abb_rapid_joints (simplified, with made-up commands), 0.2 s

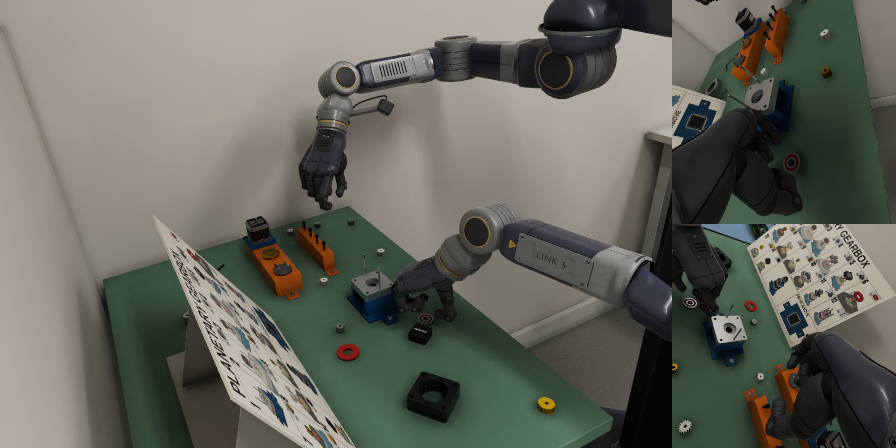R joints 82 85 -88 84 110 -64 -46, 478 -395 151, 0 0 -100, 74 67 0, 25, tips 16 19 106, 16 75 108, 6 44 74, -10 40 66, -22 40 60. L joints 3 57 -84 81 44 -55 20, 430 -161 16, 0 0 -100, -50 87 0, 24, tips 16 -20 106, 17 -75 107, 6 -43 74, -10 -40 66, -22 -40 60. Torso joints 558. Base. Camera 846 462 607, -35 -81 -47, -90 44 -9
T_ROB_R: MoveAbsJ [81.9,84.7,-87.9,83.7,110.3,-64.0,-46.2], v10, fine, tool0;
T_ROB_R: g_MoveTo 24.7;
T_ROB_R: Set_thumb [16.3,19.4,106.4];
T_ROB_R: Set_index [16.5,74.6,107.5];
T_ROB_R: Set_middle [6.2,43.5,74.3];
T_ROB_R: Set_ring [-9.9,40.2,66.4];
T_ROB_R: Set_little [-21.7,39.6,59.7];
T_ROB_L: MoveAbsJ [2.5,56.9,-83.8,80.8,44.2,-54.9,20.1], v10, fine, tool0;
T_ROB_L: g_MoveTo 24.3;
T_ROB_L: Set_thumb [16.3,-19.7,106.1];
T_ROB_L: Set_index [16.5,-74.6,107.4];
T_ROB_L: Set_middle [6.2,-43.5,74.1];
T_ROB_L: Set_ring [-9.7,-40.4,66.1];
T_ROB_L: Set_little [-21.6,-39.6,59.7];
Set_torso [558.0];
Set_base [0.0,0.0,0.0];

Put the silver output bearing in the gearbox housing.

T_ROB_R: MoveAbsJ [76.3,85.8,-85.1,70.2,115.8,-72.9,-60.2], v300, fine, tool0;
T_ROB_R: g_MoveTo 24.3;
T_ROB_R: Set_thumb [16.2,19.1,106.1];
T_ROB_R: Set_index [16.4,74.3,107.6];
T_ROB_R: Set_middle [6.5,43.5,74.5];
T_ROB_R: Set_ring [-10.2,40.2,66.6];
T_ROB_R: Set_little [-21.5,39.6,59.9];
T_ROB_L: MoveAbsJ [2.6,57.1,-83.6,81.1,44.3,-55.2,20.2], v10, fine, tool0;
T_ROB_L: g_MoveTo 24.1;
T_ROB_L: Set_thumb [16.2,-19.8,106.3];
T_ROB_L: Set_index [16.3,-73.8,107.2];
T_ROB_L: Set_middle [6.2,-43.5,74.4];
T_ROB_L: Set_ring [-9.7,-40.4,66.4];
T_ROB_L: Set_little [-21.4,-39.7,59.8];
Set_torso [556.2];
